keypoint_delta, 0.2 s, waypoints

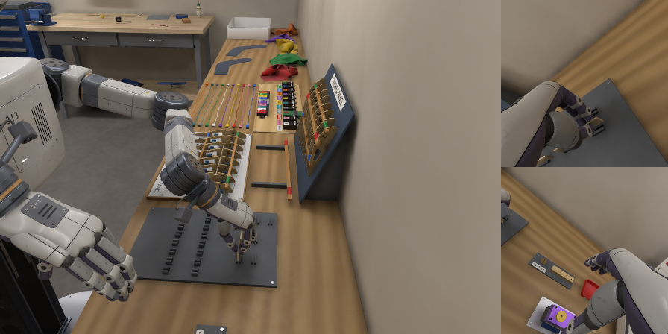R -217 384 328, 0 100 -1, 100 0 -7, 96, tips 15 -12 123, 21 106 124, 4 106 125, -13 107 122, -28 104 102. L -23 603 599, 6 100 0, -100 6 6, 0, tips 15 -40 124, 23 -54 125, 6 -53 125, -9 -41 60, -21 -40 54. Base. Camera 646, 0 54 84, 100 -1 0

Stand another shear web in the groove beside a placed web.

R500500500 L499473507495500501504499500t501487495i499507497m499508496r499500497l500500499 B500500500
